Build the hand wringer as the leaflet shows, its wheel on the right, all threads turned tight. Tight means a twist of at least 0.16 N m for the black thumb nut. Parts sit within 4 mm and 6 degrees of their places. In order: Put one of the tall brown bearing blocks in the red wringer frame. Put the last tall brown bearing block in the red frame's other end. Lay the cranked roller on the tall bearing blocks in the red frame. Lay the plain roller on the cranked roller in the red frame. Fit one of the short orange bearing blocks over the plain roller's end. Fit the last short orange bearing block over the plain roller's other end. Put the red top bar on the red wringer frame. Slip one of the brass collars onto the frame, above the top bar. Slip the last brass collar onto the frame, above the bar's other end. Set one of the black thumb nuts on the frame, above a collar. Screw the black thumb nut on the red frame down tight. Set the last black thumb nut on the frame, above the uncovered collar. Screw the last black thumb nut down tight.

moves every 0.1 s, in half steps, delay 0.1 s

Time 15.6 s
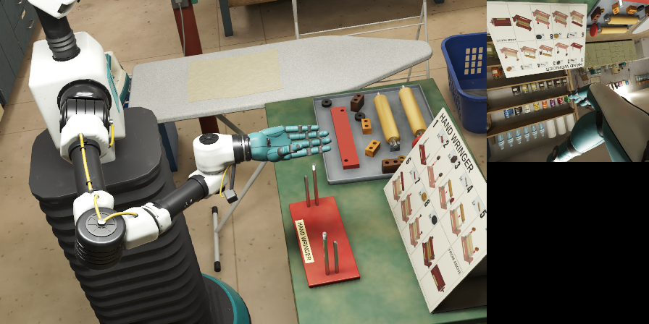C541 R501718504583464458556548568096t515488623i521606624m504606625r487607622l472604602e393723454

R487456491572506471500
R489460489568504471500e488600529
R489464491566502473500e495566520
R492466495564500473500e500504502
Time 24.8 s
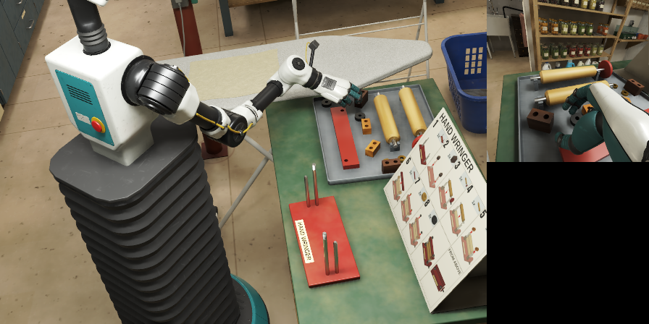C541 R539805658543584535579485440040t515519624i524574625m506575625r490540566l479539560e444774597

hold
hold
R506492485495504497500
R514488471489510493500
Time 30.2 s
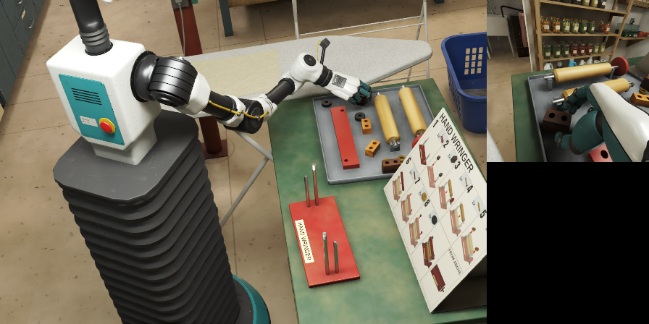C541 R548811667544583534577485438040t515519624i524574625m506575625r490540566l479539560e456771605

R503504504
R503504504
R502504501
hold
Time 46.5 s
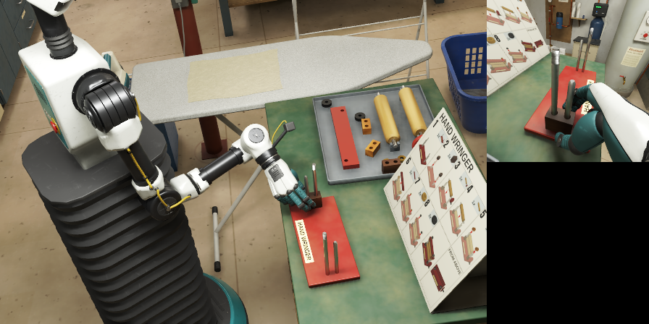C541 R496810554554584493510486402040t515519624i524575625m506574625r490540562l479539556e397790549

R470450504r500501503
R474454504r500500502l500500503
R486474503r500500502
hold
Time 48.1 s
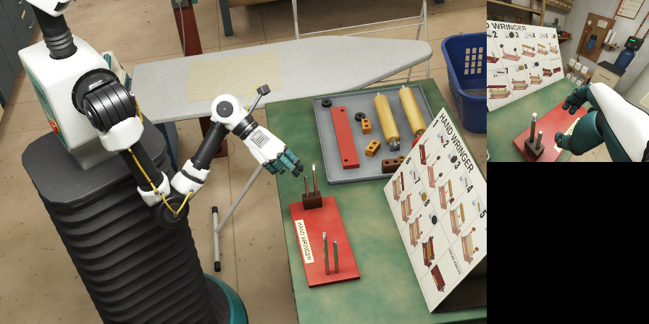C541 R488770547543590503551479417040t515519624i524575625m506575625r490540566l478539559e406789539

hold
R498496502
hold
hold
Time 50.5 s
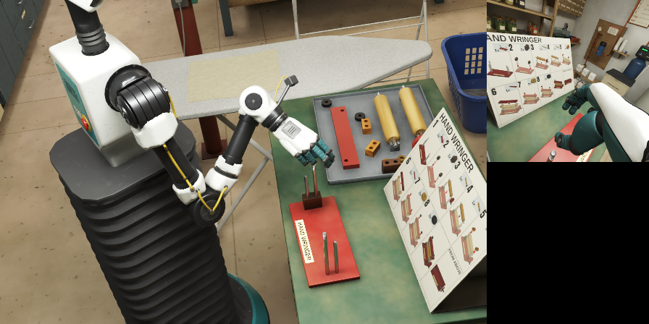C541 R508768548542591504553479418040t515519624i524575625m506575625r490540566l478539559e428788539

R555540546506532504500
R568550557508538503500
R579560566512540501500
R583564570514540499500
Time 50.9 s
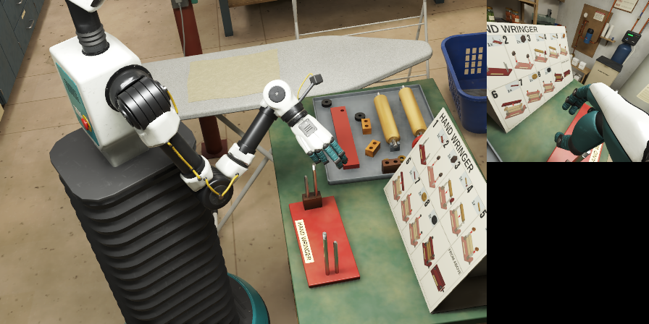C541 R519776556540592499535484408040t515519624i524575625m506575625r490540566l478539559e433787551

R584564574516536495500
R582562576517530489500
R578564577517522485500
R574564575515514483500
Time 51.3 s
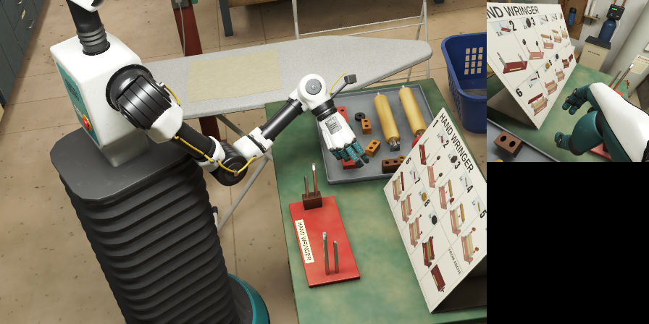C541 R538791572545589500510494401040t515519624i524575625m506575625r490540566l478539559e445778568

R565562563511510485500
R553556544509506487500
R538544525
R525534512504500496500
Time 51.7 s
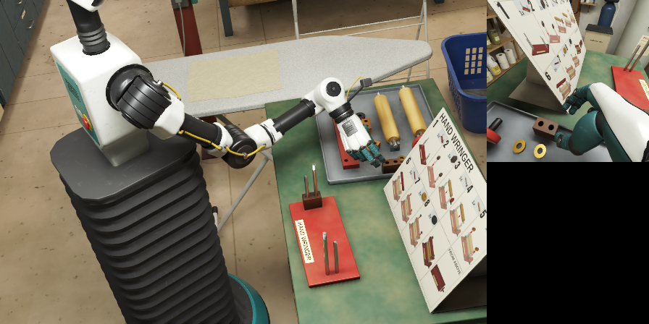C541 R550802582552585502504499400040t515519624i524575625m506575625r490540566l478539559e450773573

R512516503
hold
R498496500
hold
hold
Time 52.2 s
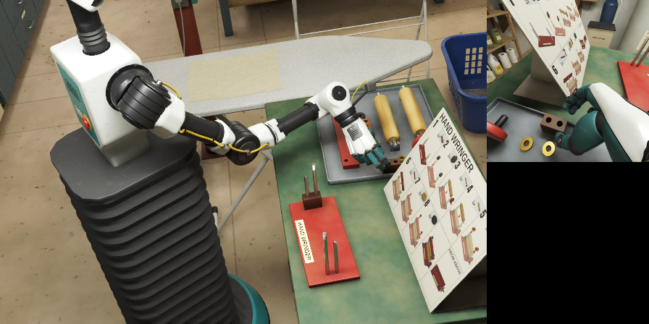C541 R552805583553585503505500400040t515519624i524575625m506575625r490540566l478539559e453771574

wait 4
R498498500
R500502500
R502506500500502500500
R502506500
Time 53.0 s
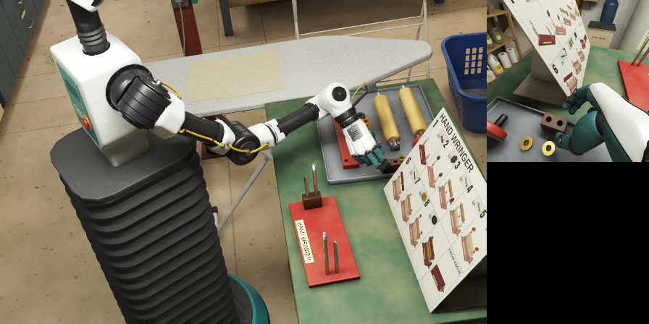C541 R553806583553585503504500400040t515519624i524575625m506575625r490540566l478539559e453770574

R504506500
R504506500
R504506500
R502506502
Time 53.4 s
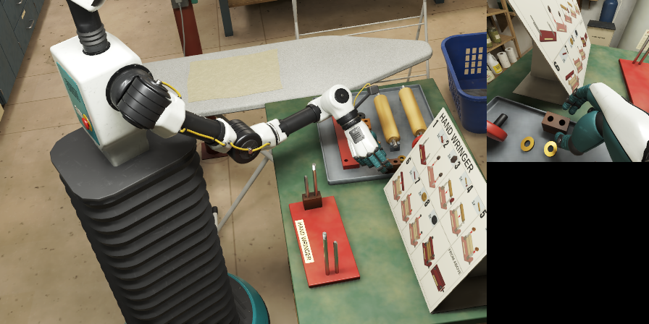C541 R554808583553585502504500400040t515519624i524575625m506575625r490540566l478539559e454769574

R504504502
R504506502
R504506500
R502508500
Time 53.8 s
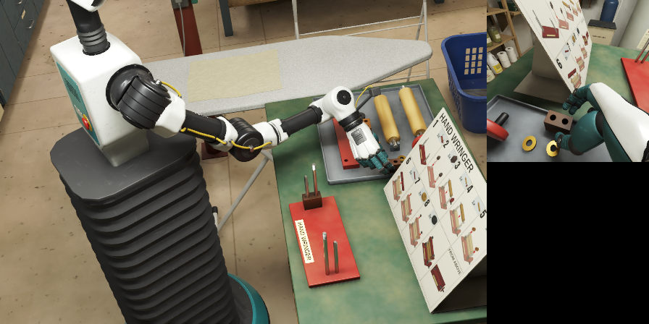C541 R555810583553585502504500400040t515519624i524575625m506575625r490540566l478539559e456768575

R502502500
R500500500
hold
hold
hold
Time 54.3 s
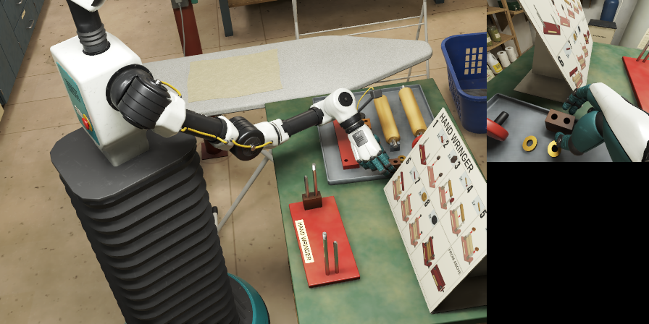C541 R556811583553585502504500400040t515519624i524575625m506575625r490540566l478539559e456767575

Rt500504500i500496500m500495500
hold
Rt500504500i500496500m500495500
Rt500504500i500496500m500495500
Ri500496500m500495500
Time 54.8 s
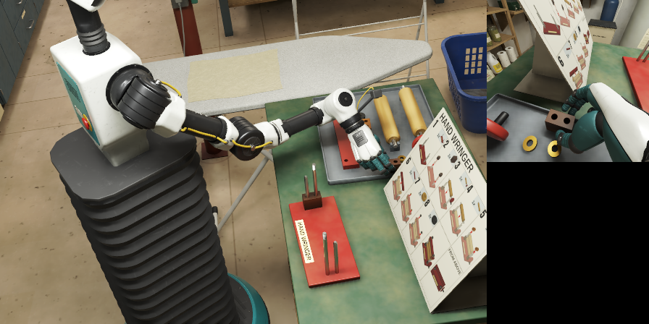C541 R556811583553585502504500400032t515523624i524570625m506569625r490540566l478539559e456767575

Rt500503500i500496500m500495500
Rt500503500i500496500m500495500
Rt500504500i500496500m500495500
Rt499499500i500496500m500500499
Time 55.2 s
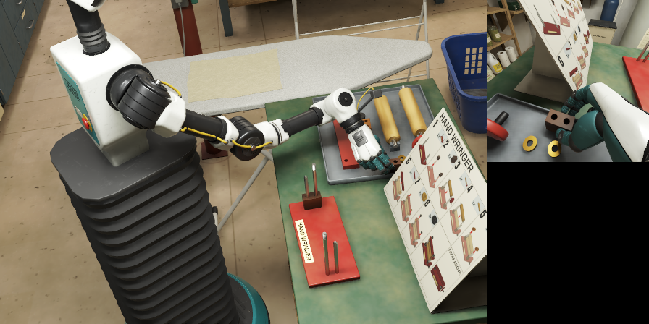C541 R556811583553585502504500400024t516526624i524565625m506564626r490540566l478539559e456767575

Ri500496500m500501499
Rt500506499i499499500m500496499
Rt501515497i499497499m500492498r500500497l501500498
Rt502522494i499494498m500489497
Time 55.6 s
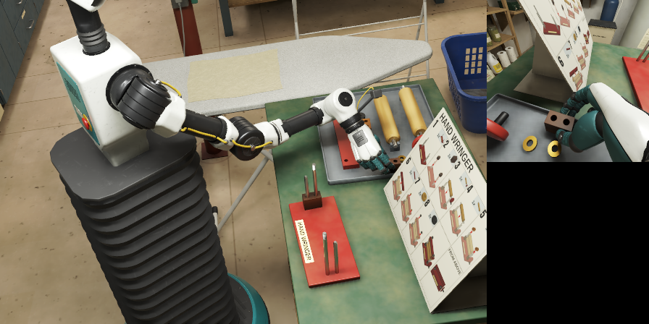C541 R556811583553585502504500400022t515526624i523564625m506563625r490540566l478539559e456767575

Rt502521494i499492497m499489496r500500497l501501497
R496484500t502521494i499491497m499488495r500500497
R496464500r500500497l501500498
R496440494500496498500r500500497l500500498
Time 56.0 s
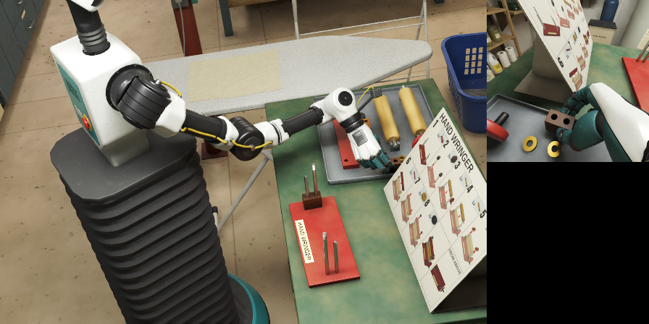C541 R556810583553585502504500400021t516527624i524563625m506563626r490540562l479540556e456768575

R489422483500492498500r500500497l500500498
R479416465500486498500
R470416450502480496500r500501497l500501498
R465420436504476494500
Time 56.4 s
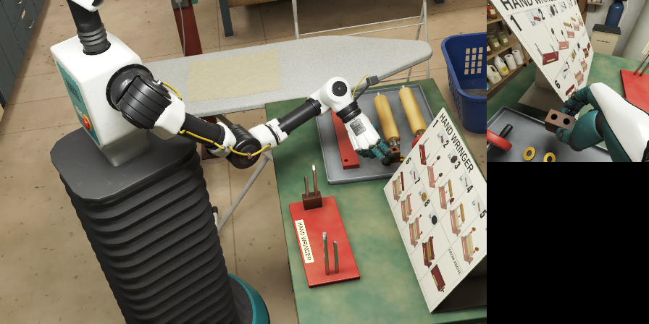C541 R554795578553584506511501401021t516527624i524563625m506563626r490540559l479540554e454771571

R460418425506470494500
R458420419506468494500r499501499l500501498
R458424419506466494500
R463434429506470494500
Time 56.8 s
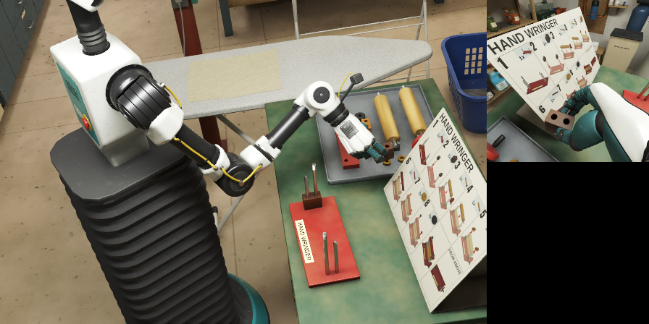C541 R545779562554581522533504406021t516527624i524563625m506563626r490542557l478542551e447781547

R468446442504474496500r500501499
R475462462502482498500
R487480483
hold
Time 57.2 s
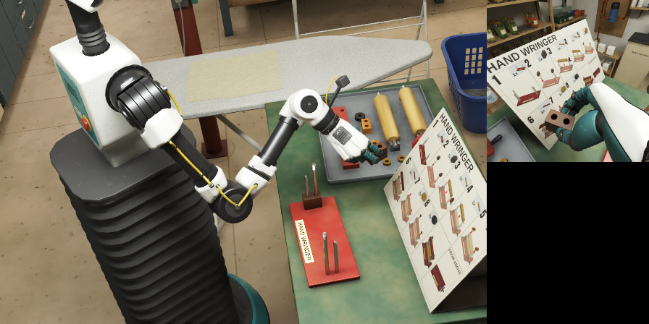C541 R541772553552580531546505411021t516527624i524563625m506563625r490542556l478542551e447779530

hold
hold
hold
hold
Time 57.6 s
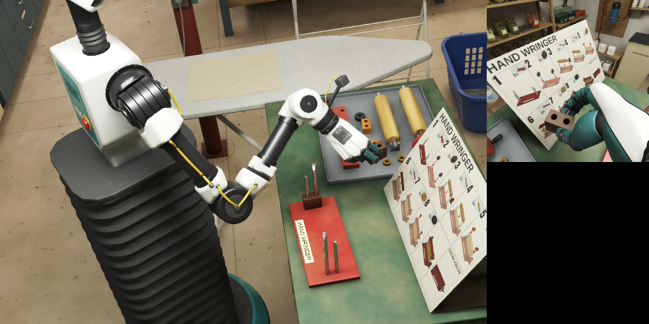C541 R541772554552580531546505411021t516527624i524563625m506563625r490542556l478542551e447779528

B500500497
B500500485
B501500468
B501501451
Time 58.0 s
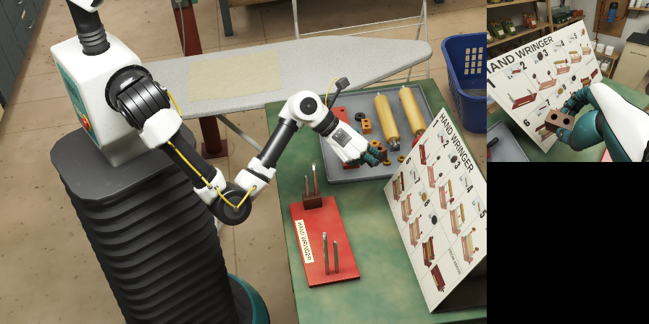C541 R540772547553580528542505409021t516527624i524563625m506563625r490542556l478542551e445779525

B501501439
Rt500521494 B501501433
B501501431
B501501437
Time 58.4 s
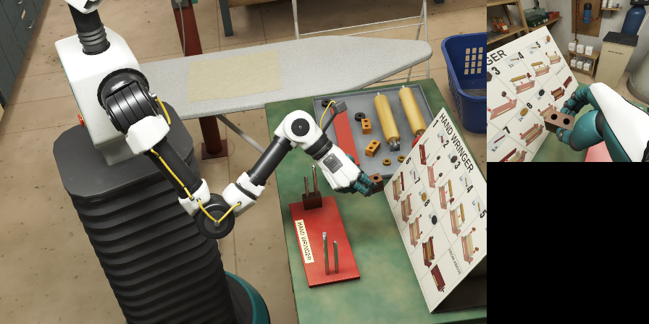C541 R530772518558580518524505403021t515527624i524563625m506563626r490542556l478542551e434779515

B501500447
B501500462
B500500479
hold
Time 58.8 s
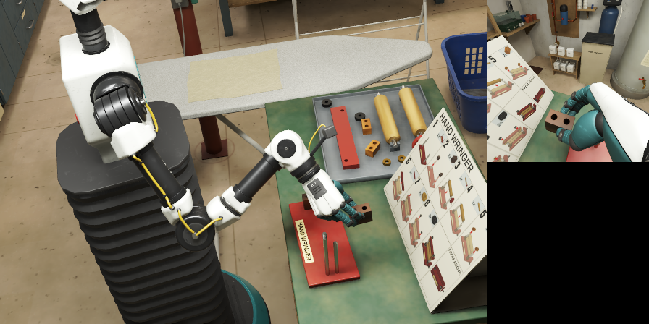C541 R522772501559580511512505401021t515527624i524563625m506563626r490542556l478542551e425779509

hold
hold
hold
hold
R486496489498496501500
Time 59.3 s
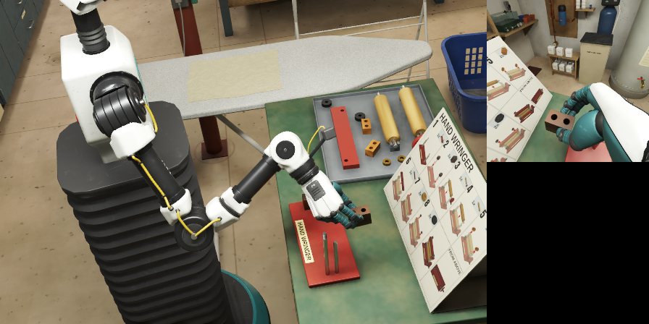C541 R522772501559580511512505401021t515527624i524563625m506563626r490542556l478542551e426779509

R471494474499492503500
R451482459496492506500
R437468454493496508500
R436464461491502509500
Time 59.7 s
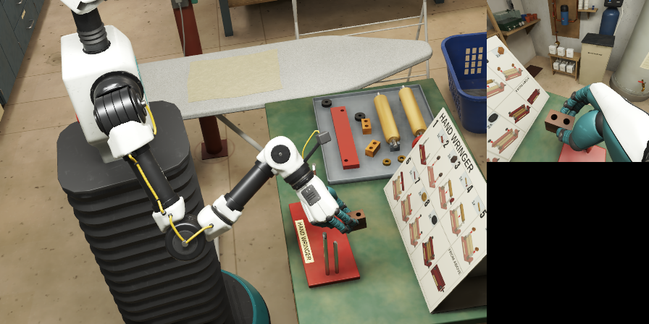C541 R517771496557581512516504401021t515527624i524563625m506563626r490542556l478542551e420775496

R445470470491504509500
R462490484493504508500
R479506492494502507500
R491512500t502520494m499487495
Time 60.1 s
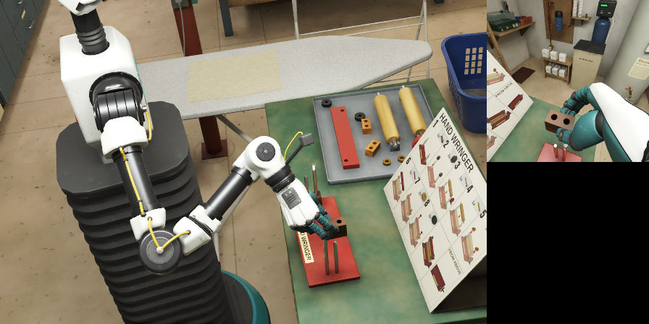C541 R505767489553585506514498401021t515527624i524563625m506563626r490542556l478542551e412756472

hold
hold
hold
hold
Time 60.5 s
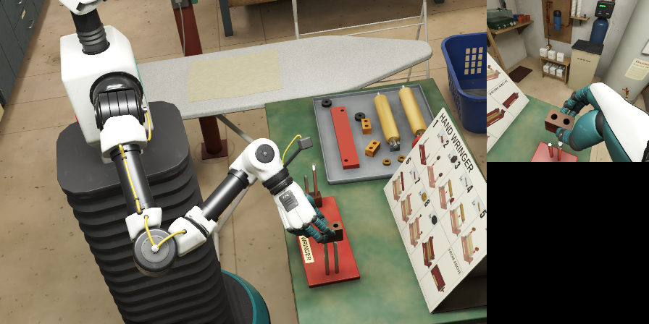C541 R505768488552585506514498401021t516527625i524563625m505562626r490542556l478542551e411754471

R502498505
R505498506
hold
R503498507
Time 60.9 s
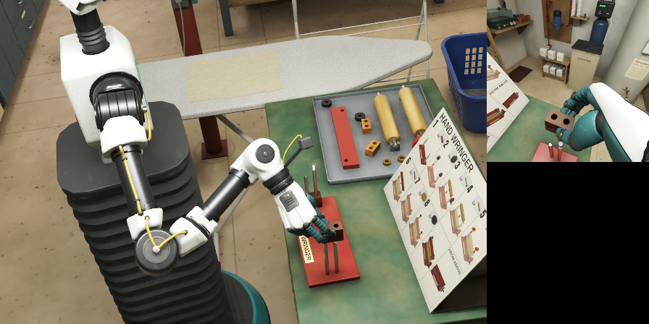C541 R505768488552585506514498401021t516527625i524563625m505562626r490542556l478542551e411755472

hold
Rt500521494m500488494
hold
R501498506
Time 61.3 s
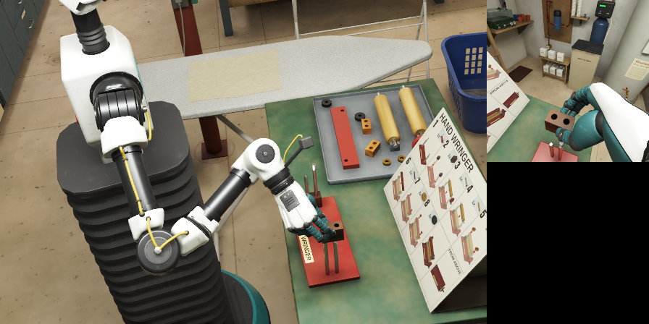C541 R505768488552585505514498401021t516527625i524563625m506562625r490542556l478542551e412757474

R500498511
R499498513
R498498516
R498498516
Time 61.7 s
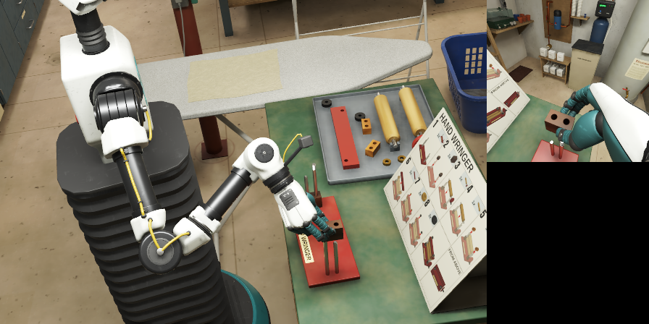C541 R505768490552585505514498401021t516527625i524563625m506562625r490542556l478542551e412762478

R500498515
R500498515
R498498516
R498500516
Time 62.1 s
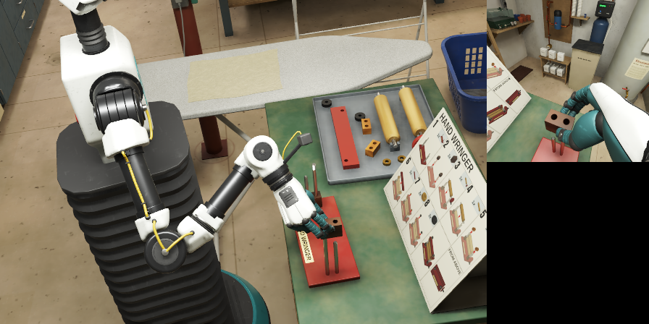C541 R505769492552585505514498401021t516527625i524563625m506562625r490542556l478542551e413768484

R499500513
R499502512
R500506509500498500500
R501508506t499521494i499492498
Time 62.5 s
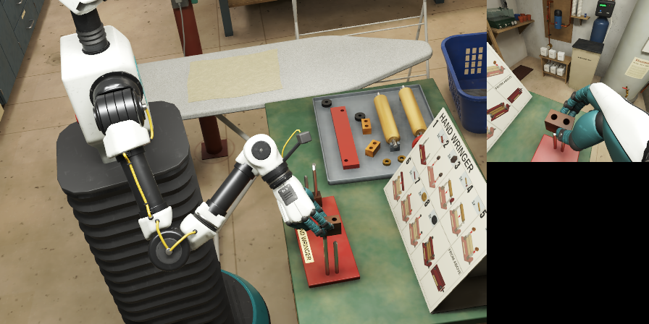C541 R504769494552585506514498401021t516527625i524563625m506562625r490542556l478542551e414771488

R500508504
R500508504
R499510503
R499510503
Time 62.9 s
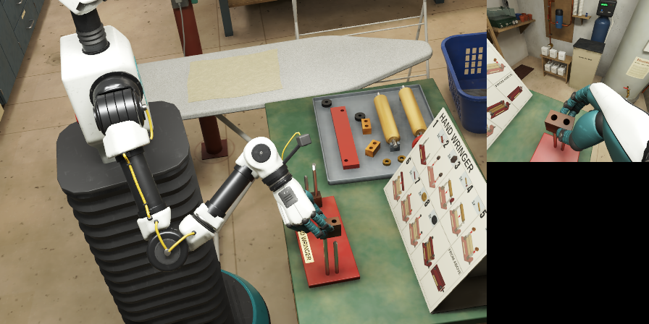C541 R504772494552585506515498401021t515527625i524563625m506562625r490542556l478542551e412772489

R499508503
R500508504
R502508504
R502508504
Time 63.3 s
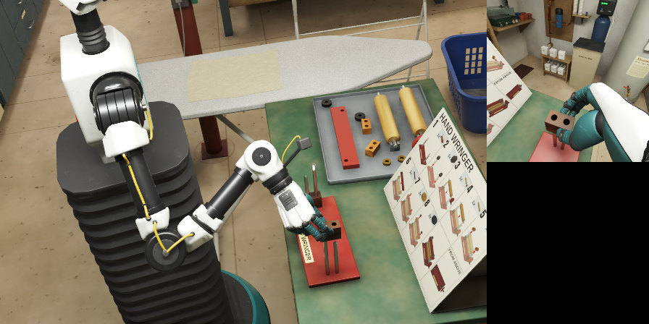C541 R504774494552585506515498401021t515527625i524563625m506562625r490542556l478542551e411773489

R500508504
R500508504
hold
hold
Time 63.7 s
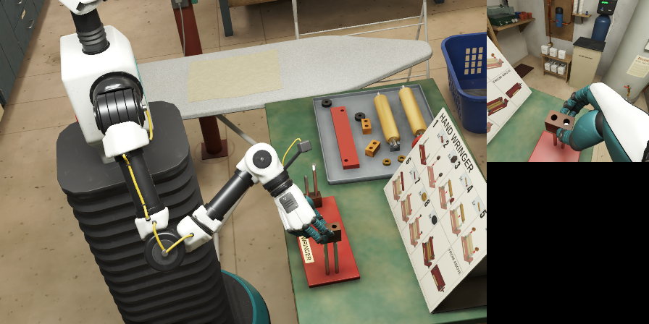C541 R504776494552585506515498401021t515527625i524563625m506562625r490542556l478542551e410774490

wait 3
R499496503
hold
R499496503
hold
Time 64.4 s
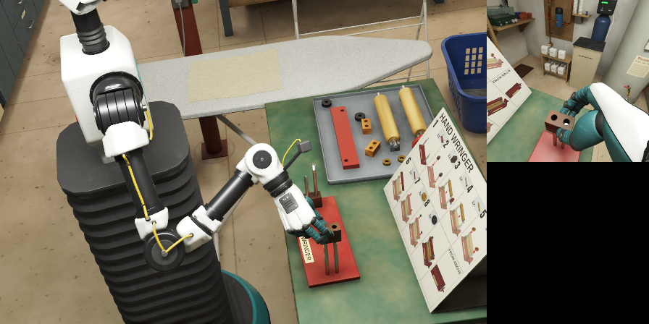C541 R504776494552585506515498401021t515527625i524563625m506562625r490542556l478542551e410774490

hold
R499512503
R499530503
R499552503
R500562504t501521494
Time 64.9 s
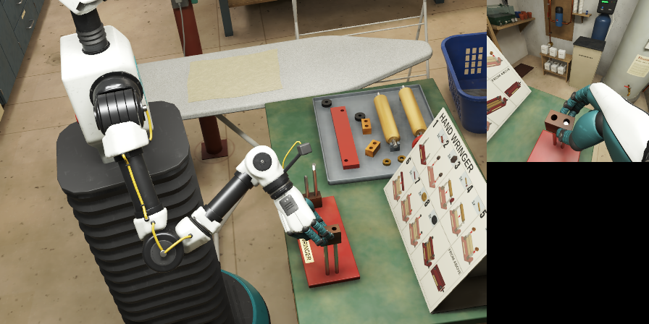C541 R504780494552585506515498401021t515527625i524563625m506562625r490542556l478542551e407776492

R500572504
R499576503
R499576503
R499572503
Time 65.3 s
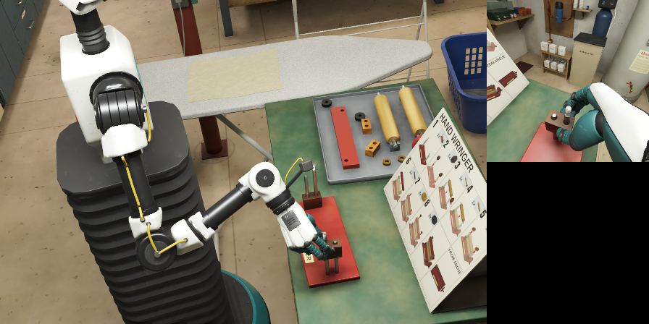C541 R504794494552585506515498401021t515527625i524563625m506562625r490542556l478542551e401780498

R501560502
R501548502
R499532503
R499520503
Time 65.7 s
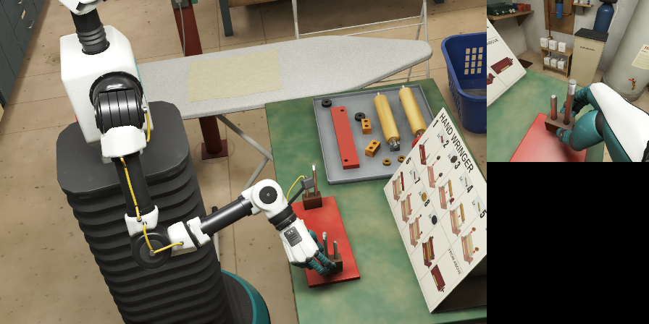C541 R504805494552585506515498401021t515527625i524563625m506562625r490542556l478542551e398782502

R499508503
hold
hold
hold
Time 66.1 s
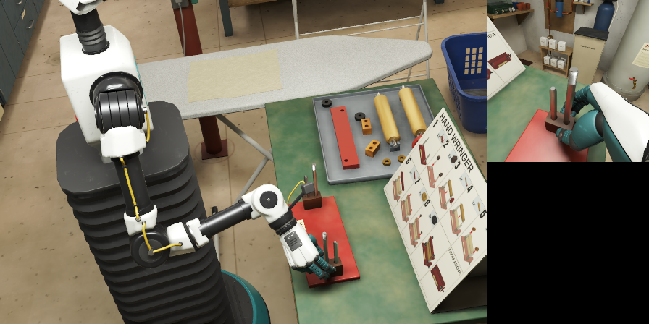C541 R504808494552585506515498401021t515527625i524563625m506562625r490542556l478542551e397783503

Rt501511497i499496499m500494497
Rt501500500i500499500m500499500
Rt500498500i500502500m500502500
R501498502t500496500i500504500m500504500
Rt499491500i500511500m500512500r500499502l500499501
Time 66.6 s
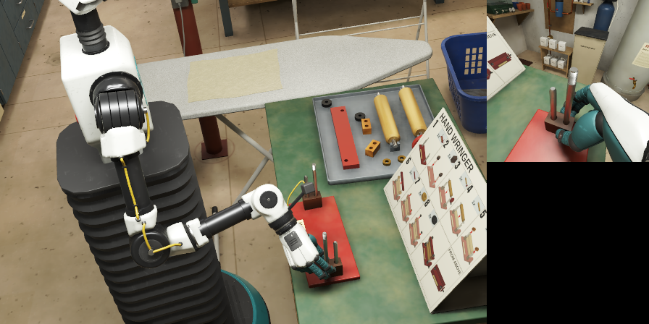C541 R504808494552585506515498401025t515524625i524564625m506564626r490542556l478542551e397783503

Rt500483500i500519500m500520500r500497503l501497503
Rt500487500m500516500r500498506l501498505
Rt500493500i500509500r500499504
Rr500500503l500500502
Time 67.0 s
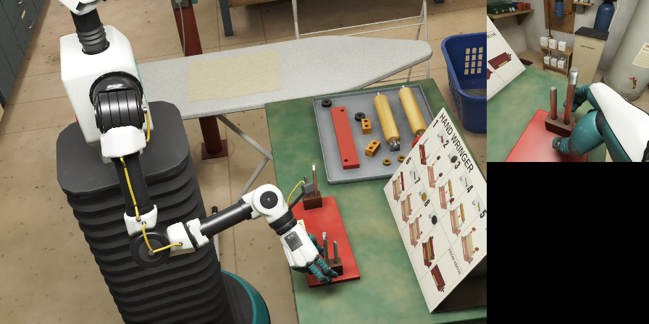C541 R504808494552585506515498401057t515510625i524582626m506582626r490540561l479539555e397783503

Rr500500502l500501503
Rr500500502
Rr500500502l500500503
R495486502r500500502
R483468501r500500502
